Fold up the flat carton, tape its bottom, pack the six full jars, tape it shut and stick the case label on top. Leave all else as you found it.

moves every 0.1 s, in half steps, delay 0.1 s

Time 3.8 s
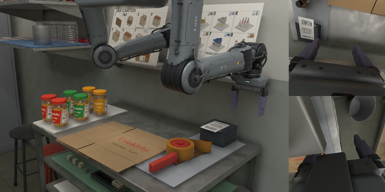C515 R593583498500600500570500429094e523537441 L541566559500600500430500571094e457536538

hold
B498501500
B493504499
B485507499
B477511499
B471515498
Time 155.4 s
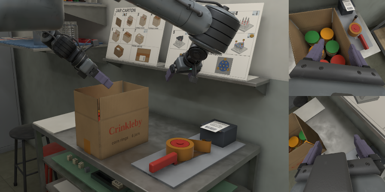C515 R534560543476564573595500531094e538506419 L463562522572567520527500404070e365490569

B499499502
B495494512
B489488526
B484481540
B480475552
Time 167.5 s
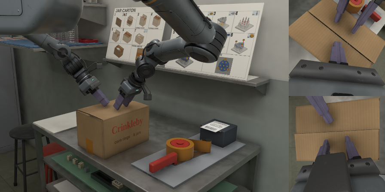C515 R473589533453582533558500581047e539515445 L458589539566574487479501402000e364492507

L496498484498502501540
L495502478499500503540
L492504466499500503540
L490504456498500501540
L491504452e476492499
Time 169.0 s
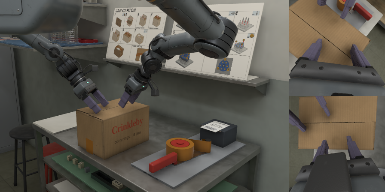C515 R482584524456585528551498586057e547510440 L456589525566574486479500402081e356490507

R551512446495470483500
R549514447494468481500e520472496
R549514447494468481500
R550514449494470481500
R550514449496470480500
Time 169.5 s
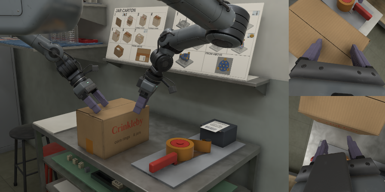C515 R495587510465593513522495597057e552503437 L456589525566574486479500402081e356490507

R552514448496468480500
R550514449494468481500
R547514452497470482500
R542516456499470481500
R540520461499468481500
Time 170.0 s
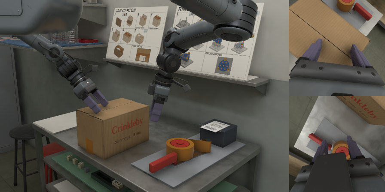C515 R509591496481598501492497600057e556500434 L456589525566574486479500402081e356490507

R534520468501468482500
R528522473504468483500
R523526477506468484500
R520526481506468484500
R520526481506468484500
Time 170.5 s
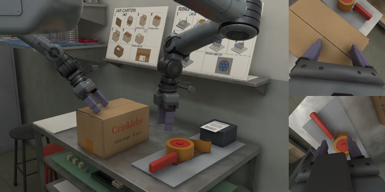C515 R518597489497600501461498592057e557500431 L456589525566574486479500402081e356490507

R518526481508468484500
R519526483509468485500
R519526483509468485500
R517524484507470486500
R511516489503482492500
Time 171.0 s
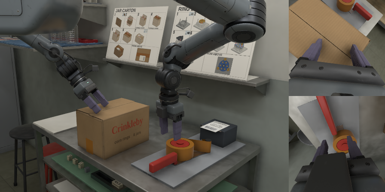C515 R522603485509599509436499577057e558500428 L456589525566574486479500402081e356490507

hold
hold
hold
R497500497 L497512493 B501500500
R492500492 L491512489 B503498500
R488500488e501496502 L487512484 B506496500
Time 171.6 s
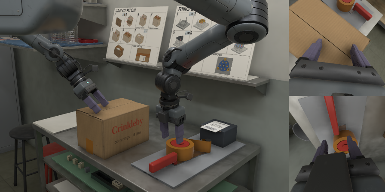C515 R523605484512599512430500572057e559501427 L456589525566574486479500402081e356490507

R487500486 L483512481 B508494500
R489500489 L484512483 B507495500
R491502489500500500500 L488512488 B505496500
hold
hold
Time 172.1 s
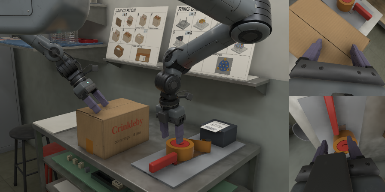C515 R523605484512599512430500572057e562500429 L456589525566574486479500402080e356490509

R502500499
hold
hold
R501506497498500501490 L499502498500500500500
R501542497492500508500 L498506496
R500576500485500515500 L498514494
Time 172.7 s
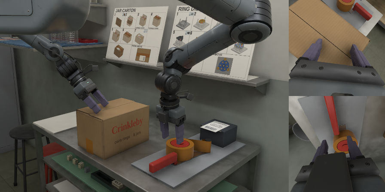C515 R524605484512599512430500572057e562501429 L456589525566574486479500402080e355490509

R500582500485498515500
R500572500489498511500 L498512494499500503500
R501562497494500507500
R501548497497500503500
R500528496
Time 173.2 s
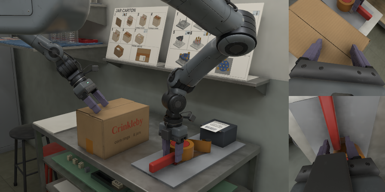C515 R524627484500600500430500571047e554511435 L456589525566574486479500402080e355490509

hold
hold
R503500497500500500460
R501500497500500500460
R501500497500500500460
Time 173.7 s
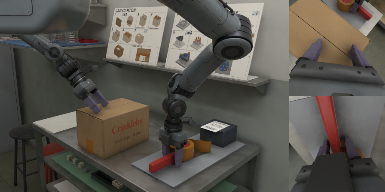C515 R524629484500600500430500571047e554511435 L456589525566574486479500402080e355490509

hold
hold
R499500498500500500469
hold
hold
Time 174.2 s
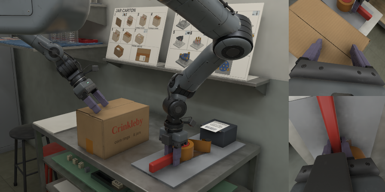C515 R524629484500600500430500571027e554511435 L456589525566574486479500402080e355490509

R499494498
R498458501501500502500
R498420505502502504500
R497412512504506509500
R489420515505508517500
R485432521508510525500
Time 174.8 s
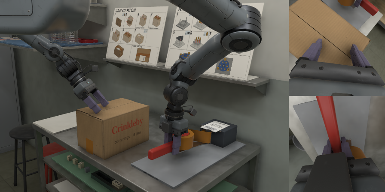C515 R523616485496600501432497573027e559505432 L456589525566574486479500402080e355490509

R481442527510514528500
R479448528511516530500e520476474
R479448528511514530500
R482448529511514530500
R482448529511516532500
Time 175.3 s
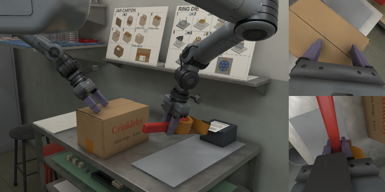C515 R518599492470595510445474579026e565498425 L456589525566574486479500402080e355490509

R479446528511516532500
R481446527511514530500
R482446529512514529500
R484446529511516530500
R483446527511514530500
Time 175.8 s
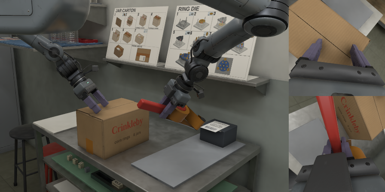C515 R512585501445580525468452582026e567496418 L456589525566574486479500402080e355490509

R482444529511514530500
R482446529511516530500
R484446529511516530500
R484444529511514530500
R486442530511514530500
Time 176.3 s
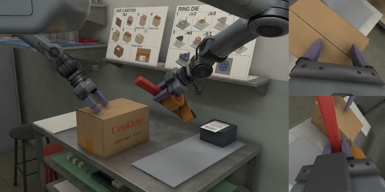C515 R506568510428555542500439579026e568496412 L456589525566574486479500402080e355490509

R486444530511514530500
R486444528511516530500
R486444528511516530500
R487444527511514530500e497512493
R488444529511514530500e494516496
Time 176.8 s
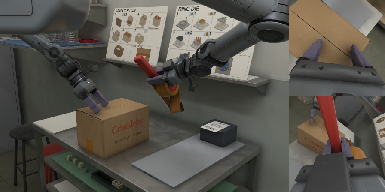C515 R502552518422527556530437572026e568500409 L456589525566574486479500402080e355490509

R486444530511514530500e490522498
R488454538506514530500e486530508
R492464549502512530500
R493480566494508526500
R493496581484506524500
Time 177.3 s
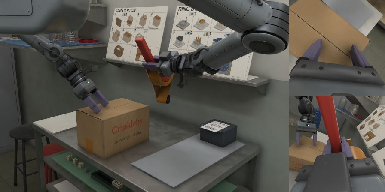C515 R500540528425504566554445564026e565506410 L456589525566574486479500402080e355490509

R496508593480504524500
R498514598477502523500
R497516601476500521500
R496520599475500519500
R492532590475502519500
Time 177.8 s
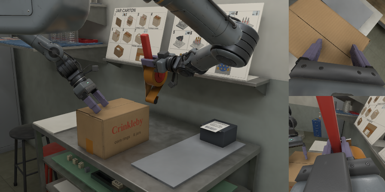C515 R498543557426499567565476572026e549516437 L456589525566574486479500402080e355490509

R492544579479502517500
R489556561485500515500
R487562547488500512500
R486556528490502506500
R482534499494502502500
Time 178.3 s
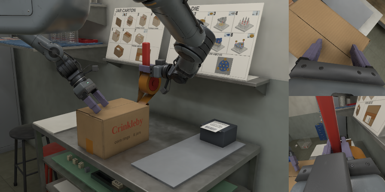C515 R495557575426499567567499574026e527517459 L456589525566574486479500402080e356490509

R480516478
R481506471
R484500478
R487500486
hold
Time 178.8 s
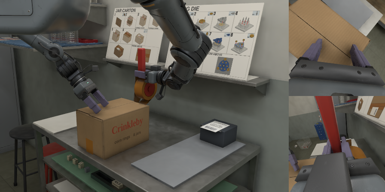C515 R490560571427500568568497573027e531521453 L456589525566574486479500402080e355490509

hold
R493500494
R491496495
R493486494
R493476494
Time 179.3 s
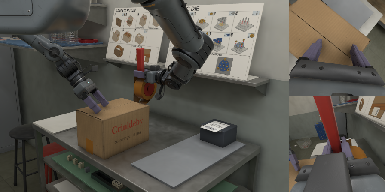C515 R489559571427500568568497573027e532521452 L456589525566574486479500402080e355490509

R496472495e522490491
R496470495
R496468495
R495468493
R495466493497498503500
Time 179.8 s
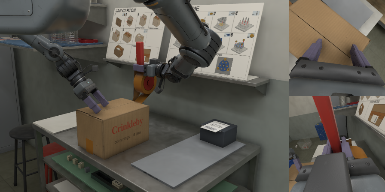C515 R489551571427500568568497573027e538518449 L456589525566574486479500402080e355490509

R492466492499498503500
R490470491500498500500
R491478489500500500500
R490490487500500500500
R487502484502500499500
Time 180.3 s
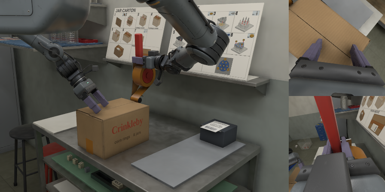C515 R488543570427500568568496573027e541517447 L456589525566574486479500402080e355490509

R489506485505500496500
R488510481505500496500
R477510471504500494500
R466512460506500493500
R464512455510500492500
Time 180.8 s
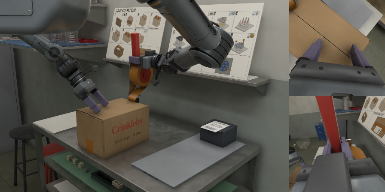C515 R483543565427500568568491573026e543519443 L456589525566574486479500402080e355490509

R461512454510498492500 L496510495501500502460
R461512454507498491500 L490502502501500502460
R464514455507500491500 L480492515500500500460
R465514458508500492500 L475488543500500500460
R467514464507500495500 L478490566500500500460
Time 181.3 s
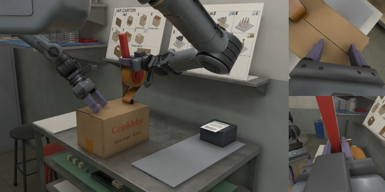C515 R473543553427500568566476571026e547522434 L453588528566574486479500402056e354488510

R470514465505500496500 L490500565500500500460
R469514463504500494500 L498510551500500500460
R464518456504500494500 L501518528
R458520451506498493500 L499520509
R453522446508498492500
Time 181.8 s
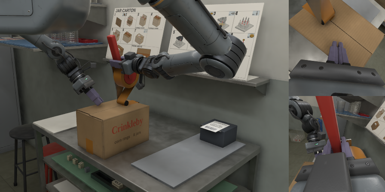C515 R465543545427499568565467569026e547524429 L451589541566574486479500402000e359490510

R455522445505500491500e500510480
R453524446503500492500e500510480
R455524445504500494500e496514480
R455524445504500494500e494514481
R453522446504500494500
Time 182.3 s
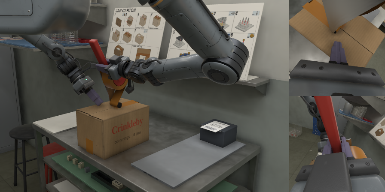C515 R451545530427500568560453565027e547526423 L452589541566573485478500402000e359490510

R453520446504498494500
R453520446506498493500
R453518446506500493500
R453516446504500494500
R454516448505500496500
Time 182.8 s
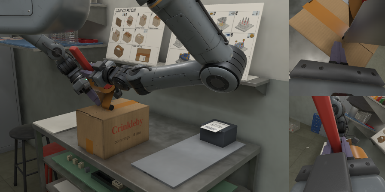C515 R440548518427500568555442560027e545530420 L452589541566573485478500402000e359490510

R454514448506498493500
R454514448506498493500
R455514450506500493500
R450516447510500492500
R451520445512500488500e476520489
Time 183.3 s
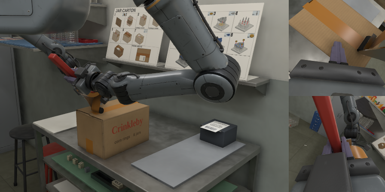C515 R428551504427500568550432554027e540535415 L452589541566573485479500402000e359490510

R454518448511500489500
R459518454509498490500
R469526467511498489500
R483532481511500491500
R495526493511500491500
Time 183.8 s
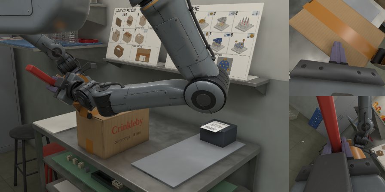C515 R416558491426500568540420544027e533541411 L452589541566573485479500402000e359490510

R503522503510500492500
R505522507
R506524508
R508530508
R507536506
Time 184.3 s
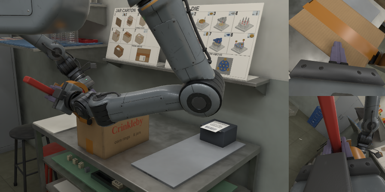C515 R415565490426500567538418542027e531542411 L452589541567573486479500402000e359490510

R505538507
R505534507
R510518509502502499500
R512500512496502502500
R509496511498500501500
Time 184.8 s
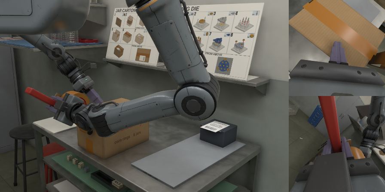C515 R416573491426500568539419543027e528543410 L452589541567573486479500402000e359490510

hold
hold
hold
R502478499494502507500
R501460493483502516500
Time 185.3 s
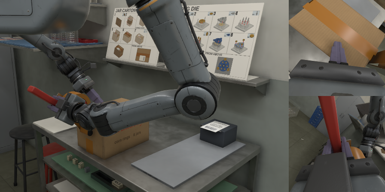C515 R416573492426500567541420545027e529543410 L452589541566573486479500402000e359490510

R510456476481500517500
R526460463487500514500 L499508498
R547466448491500510500e554468464 L504476498
R560468436494498507500 L509442501501502502500
R566470435497498503500 L522426506499506498500
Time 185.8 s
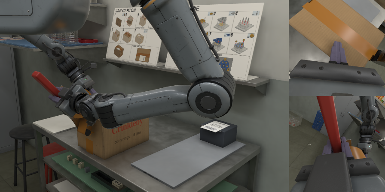C515 R422563483427501568551434555026e537539403 L452587541566574485479500402000e359489510

R568478439498498501500 L529434507498508496500
R568492450498496494500 L537446506498508494500
R568506465498494486500 L543454510498508494500
R567520485499492477500 L546454511500510494500
R568532497498490468500 L541456511500510494500
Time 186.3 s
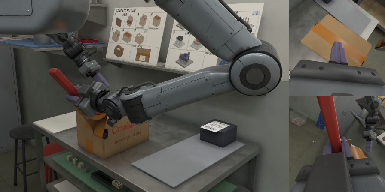C515 R443560468425508565545434560026e557518392 L462569543568571480471500404000e364480512

R566538503497488467500 L524474505
R567540504497488467500
R567540504499488466500
R569540504498488464500
R569538504498488464500
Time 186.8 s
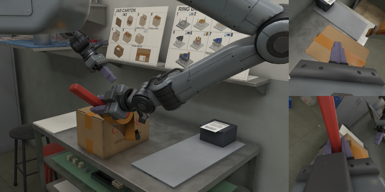C515 R461571468424534556516427566026e566503393 L466564544568569477468500405000e367479513

R569538504499488466500
R569538504497488467500
R571538503496488465500
R571538505498488464500
R571538505499488466500
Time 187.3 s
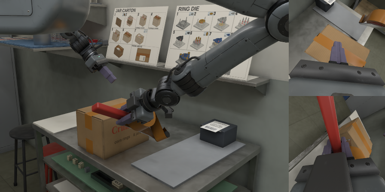C515 R481582469434560545484430570026e570494394 L466564544568569477468500405000e367479513

R571536503499488466500
R573536504498490464500
R573536504496488465500
R571536505497488467500
R570536505497488467500e500500520
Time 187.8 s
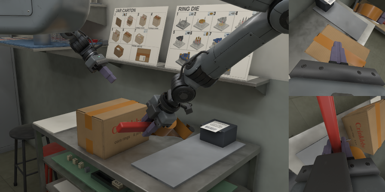C515 R501593470452580536455442568026e570492396 L466564544568569477468500405000e367479513

R567536509495490467500
R559538516493492468500
R548542521489492468500
R538542528483496470500
R532542534479498472500
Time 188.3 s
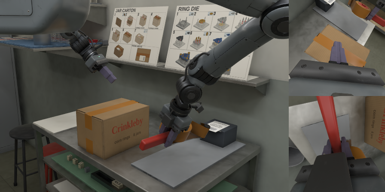C515 R516603473473593526436463568026e569496403 L466564544568569477468500405000e367479513

R526544537478498473500
R521546539478500474500
R517552534480500478500
R513560527484500483500
R508562514493500488500
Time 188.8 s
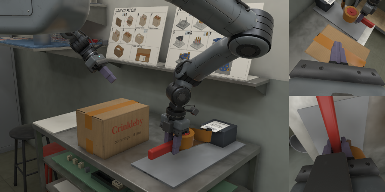C515 R523619483497600502430496572026e556512428 L466564544568569477468500405000e367479513

R502556504498500494525
R502534499
R501508502
hold
hold
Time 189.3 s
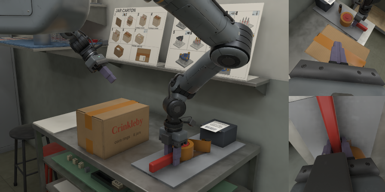C515 R524628484500600499430501572035e552516431 L466564544568569477468500405000e367479513

hold
hold
hold
R500456500
R501416502503502501496
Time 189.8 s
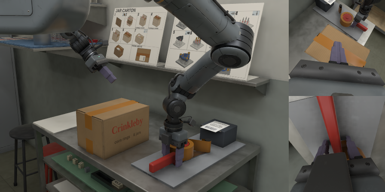C515 R524625484500600500430500572051e554515430 L466564544568569477468500405000e367479513

R510416509506506504500
R513438510508508510500
R518462516514514513500
R526480521520520516500
R530488524522522517500
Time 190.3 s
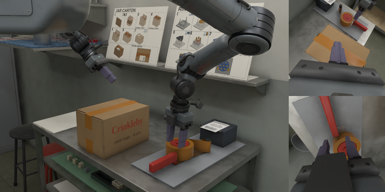C515 R528610488492599512439486578047e563506420 L466564544568569477468500405000e367479513

R531488526522522517500
R531488526522522517500
R531488526523522519500
R530488524523522519500
R532488525522522517500
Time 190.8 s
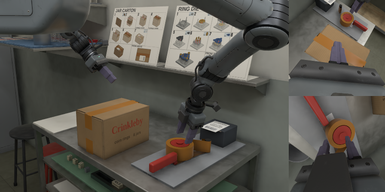C515 R537606495481592535462460583047e567502409 L466564544568569477468500405000e367479513

R532488525522522517500
R532486525522522517500
R532486524522522517500
R532486525524522516500
R532488525524522516500
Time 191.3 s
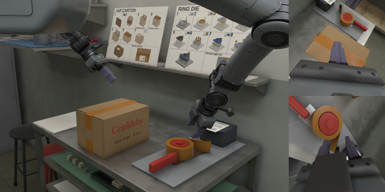C515 R546603502477578558487438578047e567501402 L466564544568569477468500405000e367479513

R533486523523522519500
R534486525523522519500
R534486525522522517500e496510495
R534486525522522517500
R536484524522522517500
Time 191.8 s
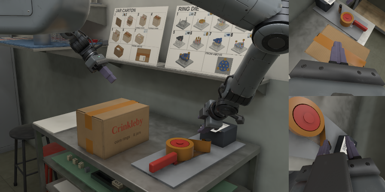C515 R556598509480559578514423562047e566504400 L466564544568569477468500405000e367479513

R535486520522522517500
R535486522522522517500
R533486523522522517500
R533484523521522515500
R521492513513514510500
